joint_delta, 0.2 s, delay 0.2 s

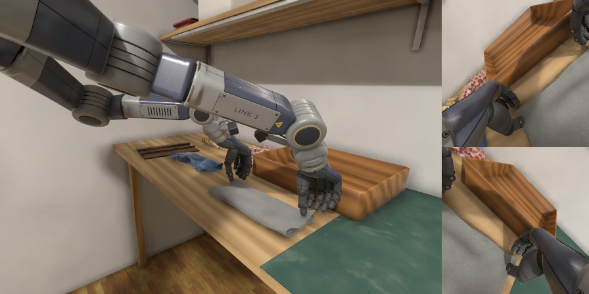R joints -38 75 104 60 -54 -44 -51, 653 -117 791, -3 0 -100, 99 17 -3, 27, tips 15 26 124, 21 68 125, 4 68 125, -13 68 122, -28 70 109. L joints 25 56 -76 66 31 -59 41, 633 117 792, -3 0 -100, -100 5 3, 27, tips 15 -26 124, 21 -68 125, 4 -68 125, -13 -68 122, -27 -70 109. Torso joints 554. Base. Camera 198 -398 1070, 56 78 -27, 81 -58 1

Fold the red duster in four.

R477484505536629542411503t500499500i500502500m500502500r500502500l500502500 L523474487530409552554503t500502500i500499500m500498500r500498500l500498500 B500500500
